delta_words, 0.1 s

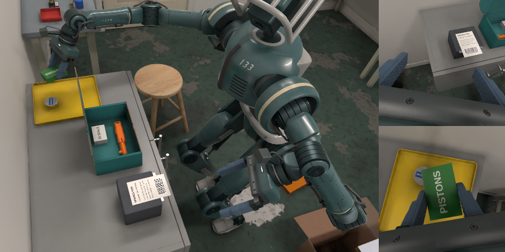R -416 801 912, -40 84 -38, -70 0 72, 49. L 154 649 364, -77 64 -6, 5 15 99, 110. Base. Camera 906, 8 76 65, 99 -11 0

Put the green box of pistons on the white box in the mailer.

R right 54 near 4 cw 4 close 3 L right 0 B500500500
